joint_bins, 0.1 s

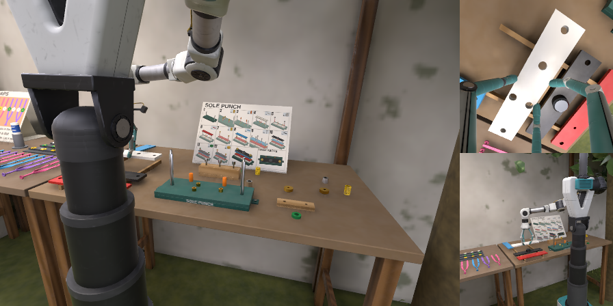R joints 64 -14 -87 59 -117 84 72, 417 274 79, 1 0 -100, -100 -4 -1, 64, tips 0 -47 199, 27 18 199, -30 18 199. Torso joints 487. Base. Camera -311 -327 351, 93 23 -29, 25 -97 4

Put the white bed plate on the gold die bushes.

131 141 129 150 131 133 135 71 128 128 128 128 128 128 128 128 128 128 128 128 128
